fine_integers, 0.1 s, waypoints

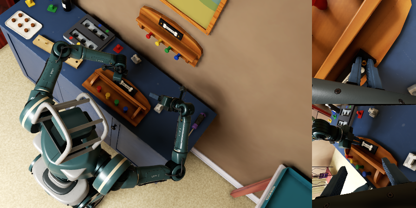R 511 -121 218, 9 78 -62, 59 -54 -59, 75. L 525 142 37, 0 0 -100, 90 43 0, 10. Base. Camera -149 -333 1671, 39 12 -91, 61 -78 16
51086,-12078,21805,-21785,-6635,-4469,7548,52488,14196,3732,16822,26521,-4,1029,0,0,0

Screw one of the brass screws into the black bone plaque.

51054,-12010,21793,-21805,-6672,-4449,7548,52503,14196,3666,22970,21360,-24,22,-13,63,-3
